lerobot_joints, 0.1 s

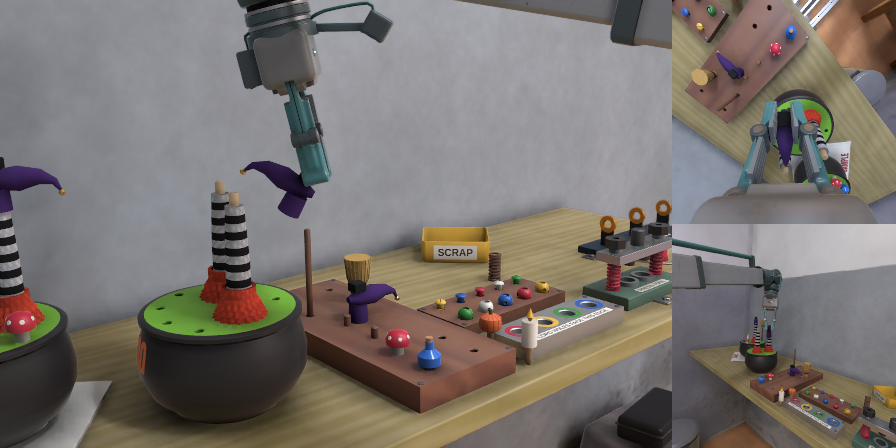R joints -13 100 250 243 -7 -110 -36, 934 180 1019, -14 -16 -98, -74 67 0, 15. Torso joints 586. Camera 315 629 1152, 77 -59 -24, -61 -79 -3
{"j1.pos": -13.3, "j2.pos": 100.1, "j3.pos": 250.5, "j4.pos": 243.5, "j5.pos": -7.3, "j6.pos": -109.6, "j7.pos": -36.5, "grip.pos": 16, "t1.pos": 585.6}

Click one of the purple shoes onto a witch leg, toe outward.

{"j1.pos": -15.0, "j2.pos": 100.5, "j3.pos": 253.5, "j4.pos": 246.6, "j5.pos": -11.5, "j6.pos": -110.6, "j7.pos": -48.5, "grip.pos": 0, "t1.pos": 585.6}
